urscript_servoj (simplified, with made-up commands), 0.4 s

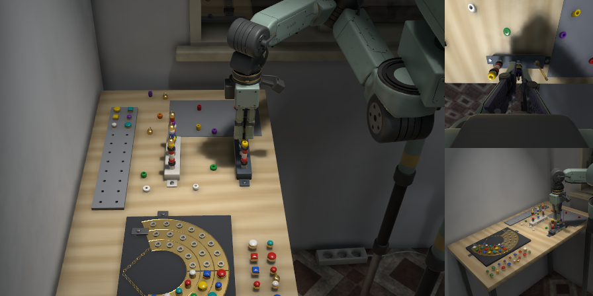R joints 83 102 -70 131 -68 97 -129, 551 -85 897, 0 0 -100, 1 -100 0, 9. Torso joints 582. Camera 652 953 1731, -4 -76 -65, -100 3 2
servoj([1.4401, 1.7805, -1.2224, 2.2792, -1.1849, 1.6916, -2.2480])
rq_move(236)
set_torso([0.582])

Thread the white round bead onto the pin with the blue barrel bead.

servoj([1.3726, 1.8081, -1.2237, 2.1922, -1.1749, 1.7058, -2.2499])
rq_move(199)
